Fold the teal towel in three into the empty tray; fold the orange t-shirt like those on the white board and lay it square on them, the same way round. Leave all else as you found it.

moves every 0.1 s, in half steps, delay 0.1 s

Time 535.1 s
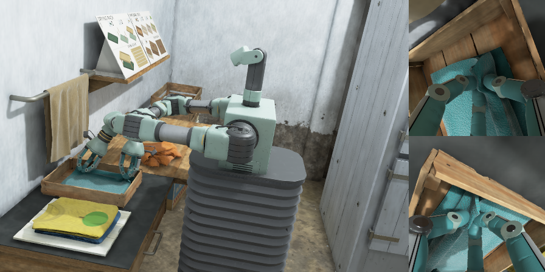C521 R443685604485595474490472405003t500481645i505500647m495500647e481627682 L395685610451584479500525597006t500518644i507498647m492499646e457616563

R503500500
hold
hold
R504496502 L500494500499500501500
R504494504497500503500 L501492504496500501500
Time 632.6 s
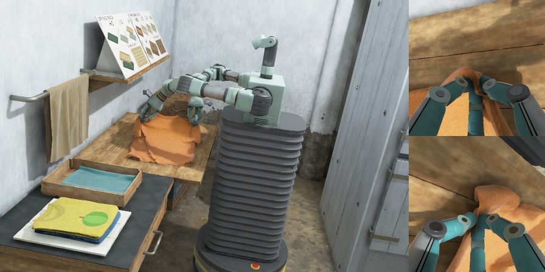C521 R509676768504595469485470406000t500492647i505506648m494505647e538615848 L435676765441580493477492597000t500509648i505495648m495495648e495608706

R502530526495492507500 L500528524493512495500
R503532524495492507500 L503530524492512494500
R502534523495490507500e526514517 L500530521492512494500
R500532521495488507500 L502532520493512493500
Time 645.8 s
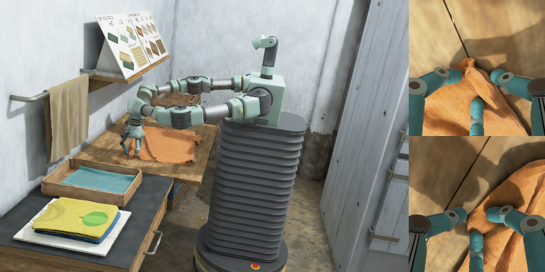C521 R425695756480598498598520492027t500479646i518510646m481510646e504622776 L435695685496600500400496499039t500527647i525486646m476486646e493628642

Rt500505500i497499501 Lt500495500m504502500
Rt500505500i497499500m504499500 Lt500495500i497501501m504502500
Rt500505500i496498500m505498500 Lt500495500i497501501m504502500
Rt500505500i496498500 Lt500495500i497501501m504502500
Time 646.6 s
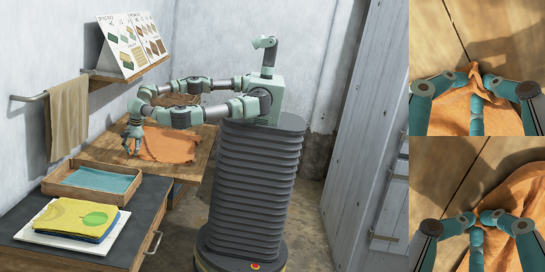C521 R425695756480598498598520492008t500490647i511506646m488506646e504622776 L435695686496600500400496499020t500515647i518490646m483490647e493628642

Rt500505500i496498500m504498500 Lt500495500i496502500m505503500
Rt500506499i495498500m504498500 Lt500495500m505503500
Rt500507499i495498500m501500500 Lt500494500i496502501m505503500
R507500502t500503498i494497499 Lt500494499m506503499
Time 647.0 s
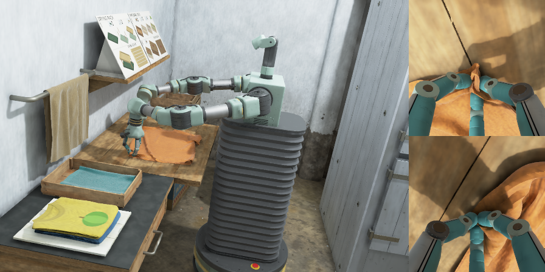C521 R424695756479598498598520492003t500493648i508504647m490506647e504622776 L435695686496600501400496499010t500509647i514492646m487493647e493628642

Rt500502498i493497499 Lt500494499i496502500m506503499
Rt500504498i495497499m502499499 Li499501500m507504499
Rt500514493i486492490m514492492 Lt500493496i492505496m509505495
Rt500524486i475486479m526486482 Lt500482489i479512487m522513485
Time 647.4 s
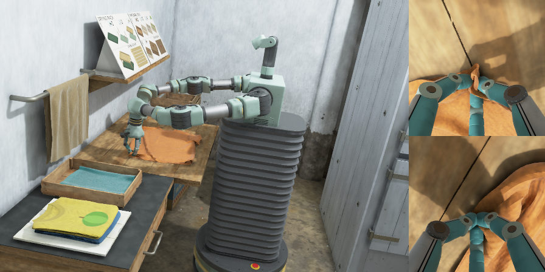C521 R424695756479598498598520492001t500493648i506503649m489506647e504622776 L435694686496600501400496499006t500507648i513492647m490494649e493628642

Rt500530479i467481468m533481471 Lt500473482i469518476m531519473
Rm533481472 Lt500472480i468519473m534521470
Ri468481469 Li469519474
Lm533521471
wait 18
R506496503500500503500 L503500497
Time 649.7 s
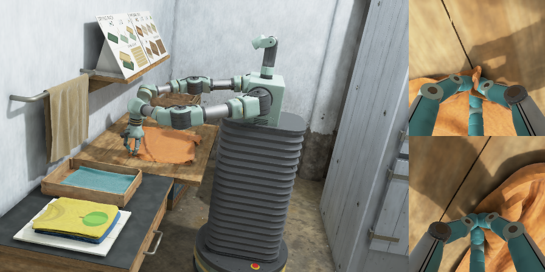C521 R424695756479598498598520492000t500495647i505504648m490506647e504622776 L435695686496600501400496499003t500505647i510493646m491493647e493628642

R504492504501500507500
R503486506501500510500 L500498497500500503500
R502482509501500513500 L499496496
R501478507502500514500 L499494496501500504500
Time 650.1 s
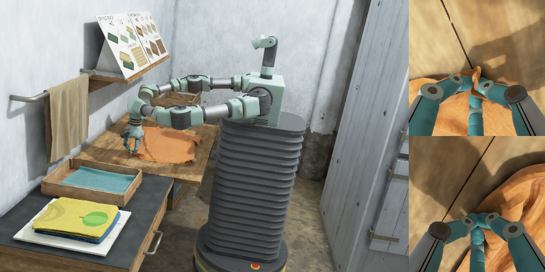C521 R424694756475597498597524492000t500495647i505504648m490507647e504621780 L434695686495600501400495499003t500505647i510493646m491493647e493628642

R500476508502500517500 L499492496501500504500
R498476507502500517500 L499490499500500506500
R500476508502500517500 L499490499
R501478507501500516500 L499488499498500504500
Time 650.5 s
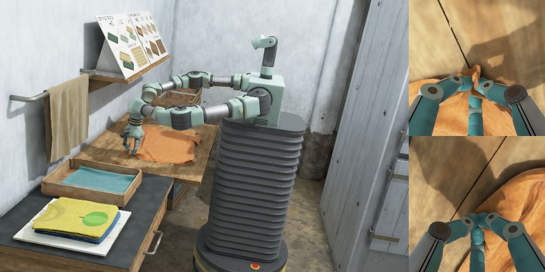C521 R423690758466594500594534492000t500495647i505504648m490506647e504617789 L434694685493600501400493499003t500505647i510493646m492493647e493628640

R500478508502500514500 L497490497501500504500
R500482506501500513500 L499490499
R501484504501500510500 Le501508504
L501494499
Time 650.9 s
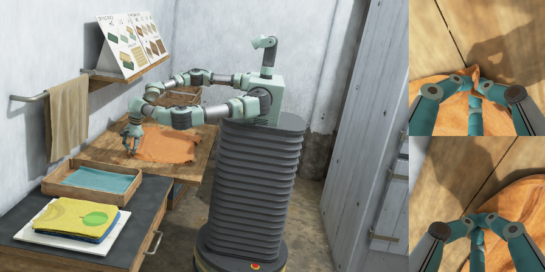C521 R422686759457590501590543493000t500495647i505504648m490506647e505614795 L433692684491600502400491499003t500505647i510493646m492493647e494628639

R503494503 L503496500499500501500
hold
hold
hold
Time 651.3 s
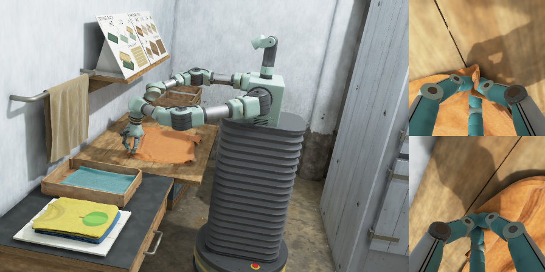C521 R422686759457590501590543493000t500495647i505504648m490506647e505614796 L433692684490600501400490499003t500505647i510493646m492493647e494628639

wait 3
R504498504
hold
hold
R504496502
hold
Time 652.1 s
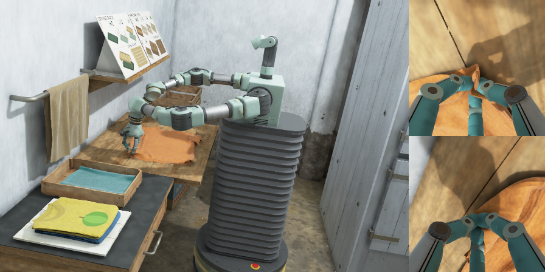C521 R422686759457590501590543493000t500495647i505504648m490506647e505614796 L433692684490600501400490499003t500505647i510493646m492493647e494628639

hold
R501492504501498504500 L501498499
R498490507502498509500
R495486510504498510500
R497484511502498511500 L500496500
R498480510502496511500
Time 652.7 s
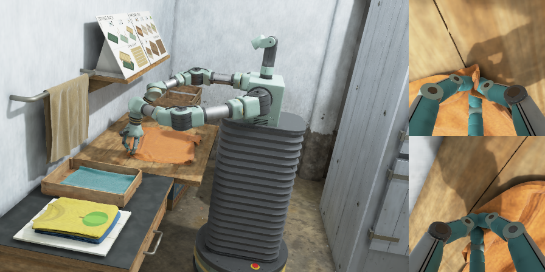C521 R421685760453588502588547494000t500495647i505504648m490506647e506613798 L432693684490600501400490499003t500505647i510493646m492493647e494628639

R501478510504496510500
R508476506 L503496500
R515474505 L504496499501500501500
R524474505e504478513 L504494499
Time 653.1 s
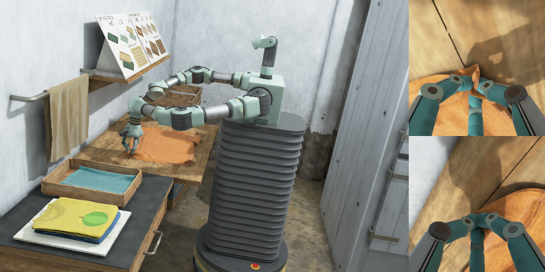C521 R420682762448585502585552497000t500495647i505504648m490506647e506611800 L432693684490600501400490499003t500505647i510493646m492493647e494628640

R529474506500498497500 L507494499
R535470503 L507494502500500503500
R539470505 L508494500
R541470503500500497500 L508492500
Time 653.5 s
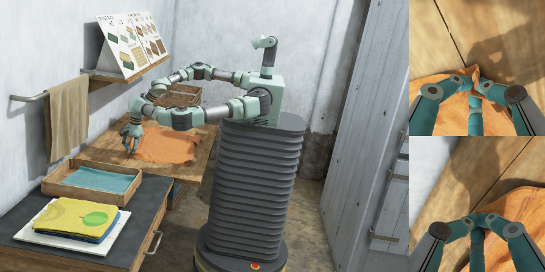C521 R425677762449586502586551498000t500495647i505504648m490506647e508604806 L433692684489599502401489499003t500505647i510493646m492493647e494628638

R541470503 L508492500
R537468504500498497500 L511490501500500503500
R535470503 L513490499501500504500
R532470503 L517486501500500506500
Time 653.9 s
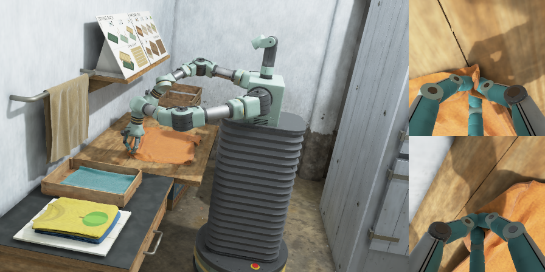C521 R432672763450587502587550498000t500495647i505504648m490506647e510599810 L434691684488599502401488499003t500505647i510493646m492493647e495628636

R531470501500500497500 L520482501501500504500
R530470503 L525480501501500504500
R529472506500498497500 L526478498501500504500
R528474504 L527478500500500506500
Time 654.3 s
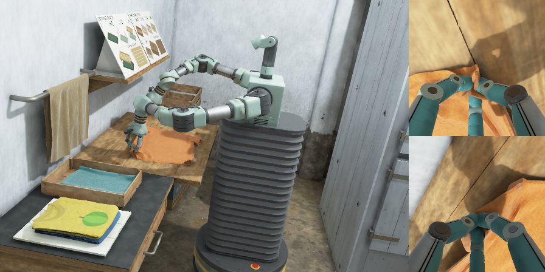C521 R437667763451587502587549499000t500495647i505504648m490506647e512595813 L437688683485599502401485499003t500505647i510493646m492493647e497627632

R527474503501498499500 L528476501
R525476501 L528476501501500504500
R524478502 L527476500
R521480502 L524480500500500503500
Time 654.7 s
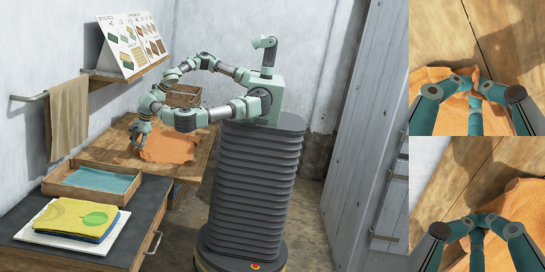C521 R441663763452587502587548500000t500495647i505504648m490506647e514591815 L442685684482598503402482499003t500505647i510493646m492493647e498626627

R518484502 L521482502500500503500
L515488502
R507494502
hold
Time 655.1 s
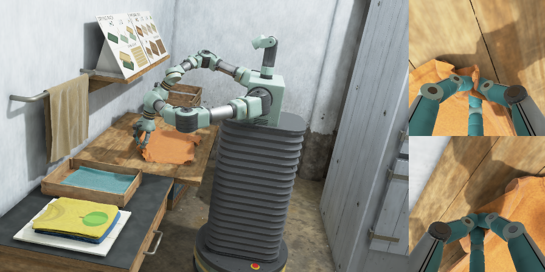C521 R444660764452587502588548500000t500495647i505504648m490506647e515590816 L445682684480598503402480499003t500505647i510493646m492493647e499625626

hold
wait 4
R507500502 L508502500500500503500
R513504499500498497500 L516506499500500506500
R518508499 L523512498501500507500
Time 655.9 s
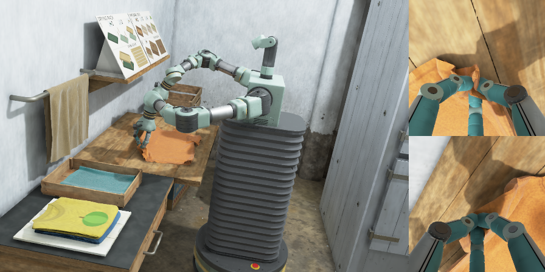C521 R444661764452588502588548500000t500495647i505504648m490506647e515590817 L445683683480598503402480499003t500505647i510493646m492493647e500625625

R523510498 L526514498501500507500
R525512501500500497500 L526516498502500509500
R527514500 L528516498501500510500
R528516501500498497500 L527516500501500510500
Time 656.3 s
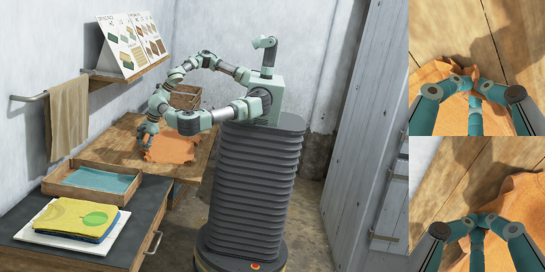C521 R447663763453588501588547501000t500495647i505504648m490506647e515590817 L449685683476597504403476499003t500505647i510493646m492493647e502628622

R530518500500498497500 L526516498501500510500
R531518499500498497500 L523514498502500511500
R533520500499500496500 L521510500501500513500
R534522499 L518508499501500510500
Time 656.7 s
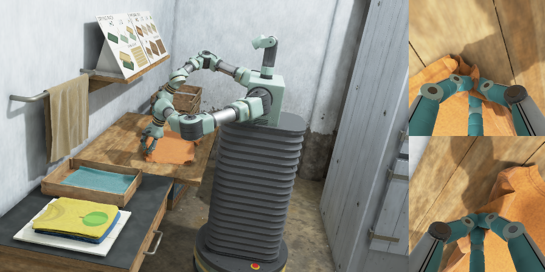C521 R453667763455589501589545502000t500495647i505504648m490506647e516592819 L453689683468595505405468498003t500505647i510493646m492493647e506631618

R534526502500500497500e500508503 L516504499501500507500
R535528500500498497500 L513504499501500507500
R535530500500498497500 L510502499
R537530499500498497500 L510502499500500506500
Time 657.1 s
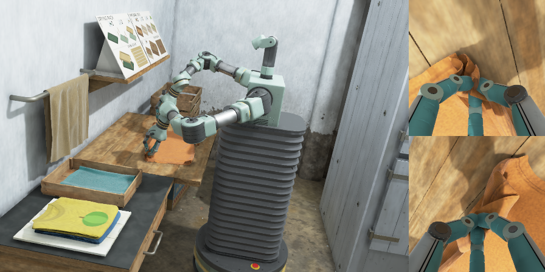C521 R459672763457590501590543502000t500495647i505504648m490506647e516593821 L455690683464593505407464498003t500505647i510493646m492493647e507633616

R537532499 L508500500501500504500
R535532500500500497500 L508500500501500504500
R535532500 L506500500501500504500
R534530502500500497500
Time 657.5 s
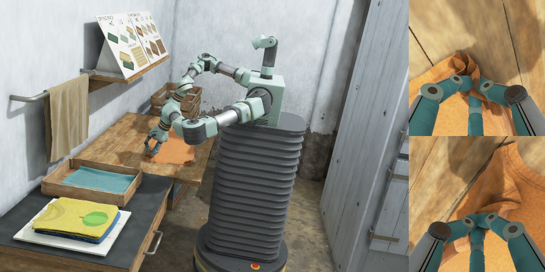C521 R465678763458591501591542503000t500495647i505504648m490506647e516597822 L456691682461592506408461498003t500505647i510493646m492493647e508634615

R534528502 L504498502500500503500
R533526500501500499500 L504498502
R533524500
R530522500
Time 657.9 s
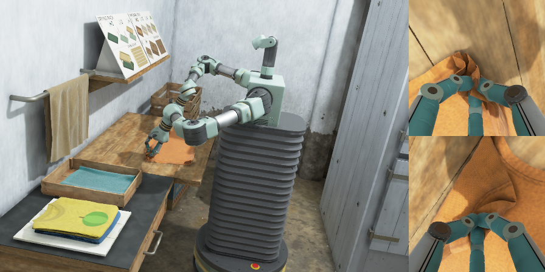C521 R471683763459591501591541503000t500495647i505504648m490506647e516600822 L457691682460591506408460498003t500505647i510493646m492493647e509634615

R528522501 L503498500
R524520500
R524518500503502500500
R521514500
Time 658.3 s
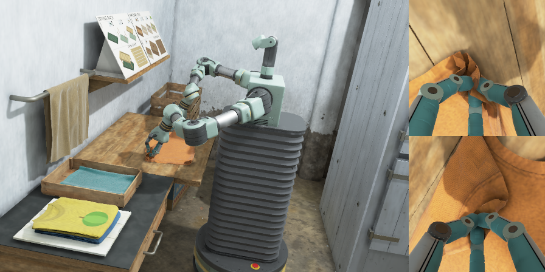C521 R475687763459591501591541503000t500495647i505504648m490506647e516602823 L457691682460591506408460498003t500505647i510493646m492493647e509634615

R520512498
R514508501
hold
hold
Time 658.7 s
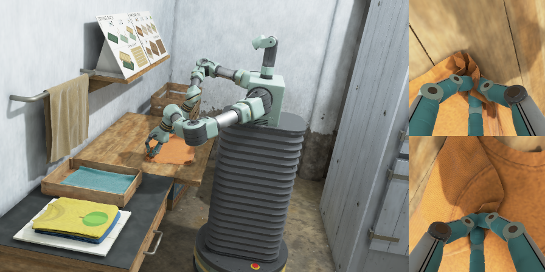C521 R478690762459591503591541502000t500495647i505504648m490506647e515604822 L457691682460591506408460498003t500505647i510493646m492493647e509634615

hold
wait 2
R500498500
hold
hold
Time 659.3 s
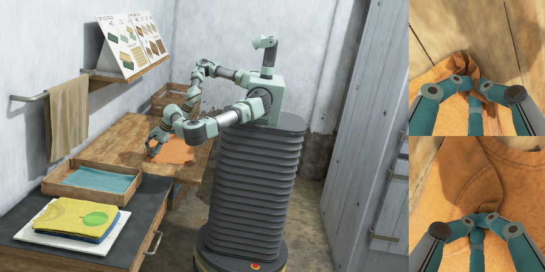C521 R478690762459591503591541502000t500495647i505504648m490506647e515604822 L457691682460591506408460498003t500505647i510493646m492493647e509634615

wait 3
R496488501 L503496500
R490480501 L503494500499500499500
R482472501 L501492501
R480472502 L501492501500498497500
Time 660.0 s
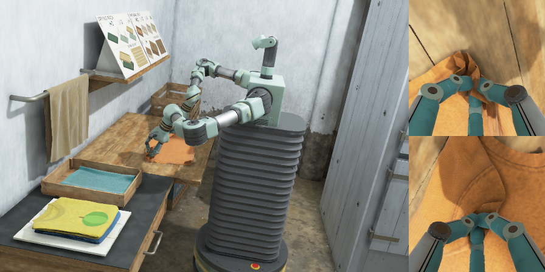C521 R476688762459591503591541502000t500495647i505504648m490506647e516603822 L457691682460592506408460498003t500505647i510493646m492493647e508633615

R477468502499498501500e503480500 L501492501499498496500
R474466502e503478500 L501490501499500496500
R472464502e501480499 L499490501499500496500
R469462501497500500500e503478500 L499488501500500494500
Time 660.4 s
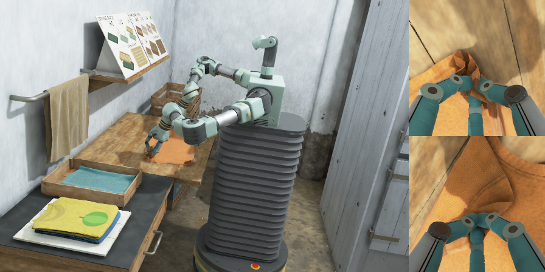C521 R472683763459591502591541503000t500495647i505504648m490506647e516599822 L457690682462593505407462498003t500505647i510493646m492493647e508633615

R469460501e500482494 L499488501
R467462503 L499488501499500496500
R464458503500500503500 L496486501499500493500
R463456501 L493484501499500490500
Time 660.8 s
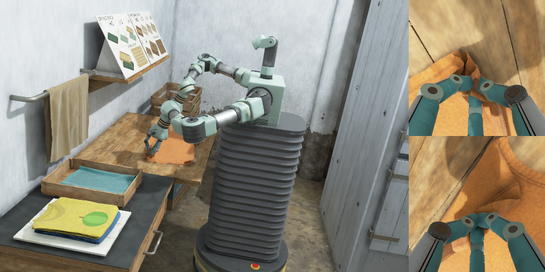C521 R466677763459591501591541502000t500495647i505504648m490506647e516595821 L456688683465594505406465498003t500505647i510493646m492493647e506631616

R462454500500500506500 L489482502498500489500
R460452501 L486482502498500489500
R460454501500500506500 L481482503498500489500
R459458502500500506500 L480482502498500489500
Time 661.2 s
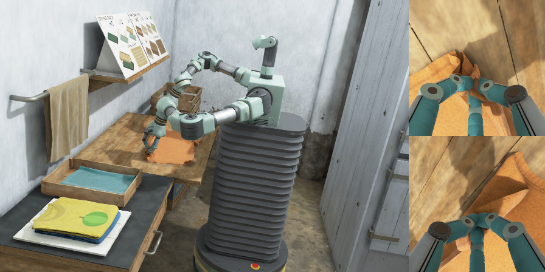C521 R458669763457590501590543502000t500495647i505504648m490506647e516591820 L454686683472596504404472498003t500505647i510493646m492493647e504628619

R460466501500502506500 L479484503498500489500
R459474502500502506500 L477488502498500489500
R460486501 L474494502499500487500
R460496501501500504500 L474500502499500487500
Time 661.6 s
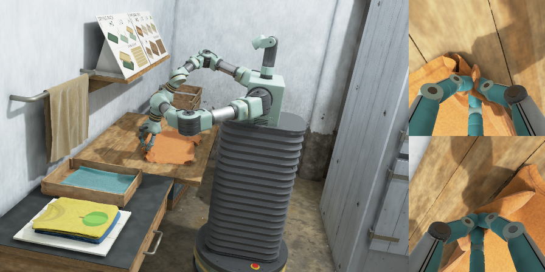C521 R450663763454589501589546502000t500495647i505504648m490506647e515590818 L450684683479598502402479498003t500505647i510493646m492493647e501626623

R462504500501500504500 L474506502499500490500
R463508501500502506500 L473512500499500490500
R466512501 L473516500498500491500
R470514500 L472518502499500490500
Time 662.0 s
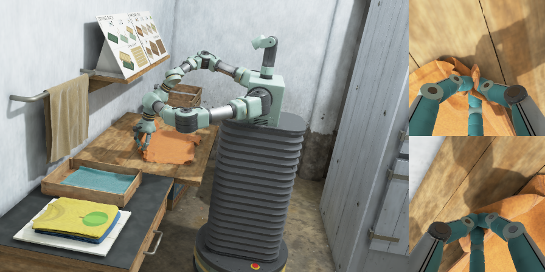C521 R443664763452588502588548502000t500495647i505504648m490506647e514592815 L445685683486599502401486499003t500505647i510493646m492493647e499626627

R470516500500500503500 L472520502498500491500
R473520500 L473520500499500493500
R476522500500502503500 L476520500499500493500
R479520500500502503500 L480516502
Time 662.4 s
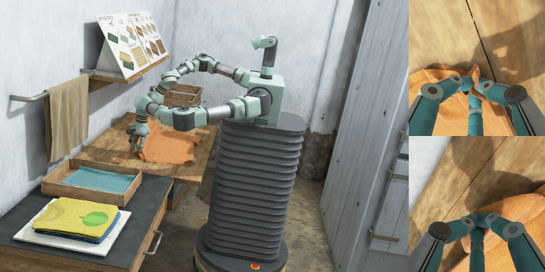C521 R437667763451587502587549501000t500495647i505504648m490506647e512596812 L440689683492600501400492499003t500505647i510493646m492493647e496626633

L490510501499500496500
R496504501
hold
L503496500
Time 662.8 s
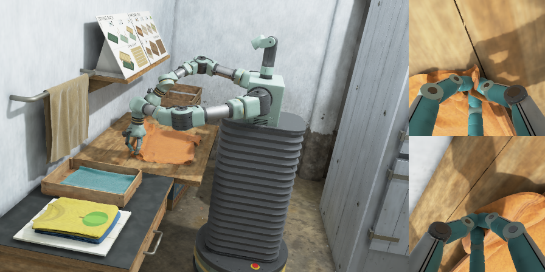C521 R434670763450587502587550500000t500495647i505504648m490506647e511598811 L437692683495600501400495499003t500505647i510493646m492493647e494627637

hold
hold
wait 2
R497498500499500501500 L501496501
R490502501500500503500 L499498501
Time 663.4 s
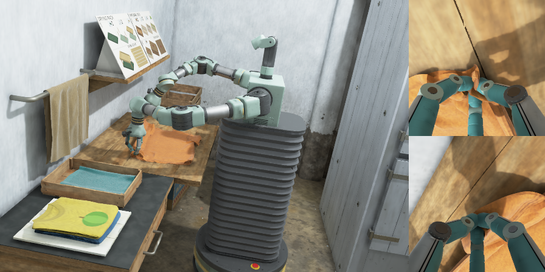C521 R434670763450587502587550500000t500495647i505504648m490506647e511599811 L437692683495600501400495499003t500505647i510493646m492493647e494627637

R483506502 L496498501
R480510502501502504500 L496498501
R476512500500502506500 L496498501
R473514500498502507500 L496498501
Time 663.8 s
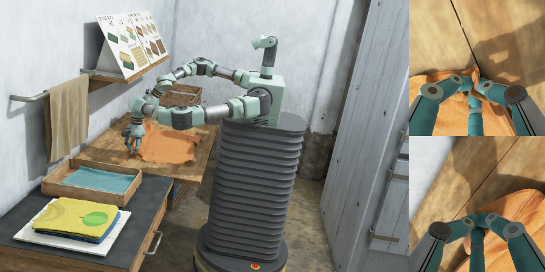C521 R430672763448585503586552500000t500495647i505504648m490506647e509601809 L436692683495600501400495499002t500505647i510493646m492493647e494627638

R470516503498502507500 L494498500
R470518503500502506500 L494498500
R469520501500500506500 L494498500
R469522501500500506500 L496498501
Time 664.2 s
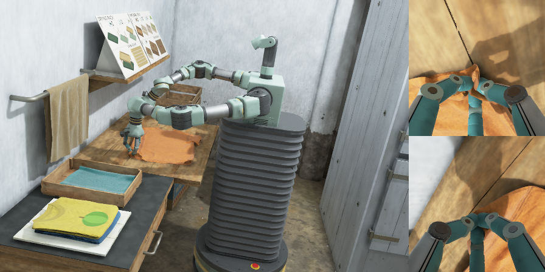C521 R425675763446584503584554499000t500495647i505504648m490506647e508604807 L434692683495600501400495499002t500505647i510493646m492493647e494627639

R472524502500500506500 L496498501
R473524500 L496498501
R476524500501500504500 L496498501
R477522502501500504500 L497496500
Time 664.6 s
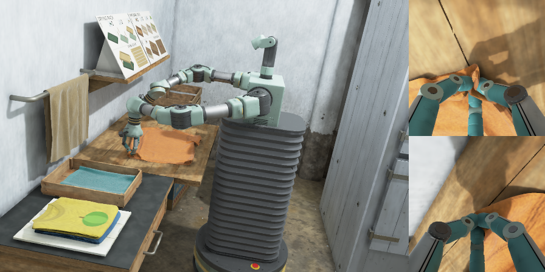C521 R418681763443582503582557499000t500495647i505504648m490506647e507611802 L433693683495600501400495499003t500505647i510493646m492493647e493627641

R482520501 L499496501
R486514502500500503500 L500496500
R494508500
R500502500
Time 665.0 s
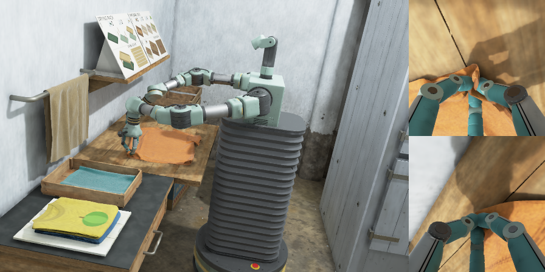C521 R415684763442581503581558499000t500495647i505504648m490506647e506615799 L432693683495600501400495499003t500505647i510493646m492493647e493627642

hold
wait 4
R506496503
hold
hold
